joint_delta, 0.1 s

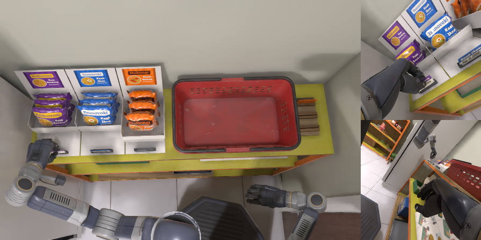R joints 38 -17 -19 105 59 -112 -101, 246 -54 727, -4 50 -87, -7 87 50, 17, tips 15 31 124, 21 63 125, 4 64 125, -12 64 121, -27 66 110. L joints 96 52 -15 71 57 -97 -53, 253 690 903, 18 3 -98, -96 -19 -18, 0, tips 16 -39 124, 22 -52 126, 4 -52 124, -13 -49 121, -28 -50 109. Torso joints 496. Base. Camera 149 215 2061, 26 5 -96, 21 -98 0

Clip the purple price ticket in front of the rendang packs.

R500500500500500500500499t500500500m500500500r500501500l500500500 L493535501426534470436500t501492498i499506498m500500500r501502498l500500500 B500500500
